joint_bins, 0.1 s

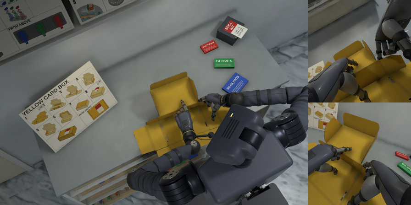R joints 30 54 -69 119 24 -45 75, 416 -117 911, -10 40 -91, 99 11 -6, 74, tips 15 -12 123, 14 111 121, 6 43 75, -10 40 66, -21 39 60. L joints 30 24 -92 100 -54 -69 107, 460 -18 903, 64 -22 -73, -73 9 -67, 76, tips 14 15 120, 16 -108 123, 6 -44 75, -10 -40 66, -21 -39 59. Torso joints 831. Base. Camera -132 300 2530, 40 -11 -91, -45 -89 -9

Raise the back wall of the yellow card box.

128 128 128 128 128 128 128 156 128 128 128 128 128 128 128 128 128 128 128 128 128 128 128 130 129 130 131 140 132 123 198 128 128 128 128 128 128 128 128 128 128 128 128 128 128 128 128 128 128 128
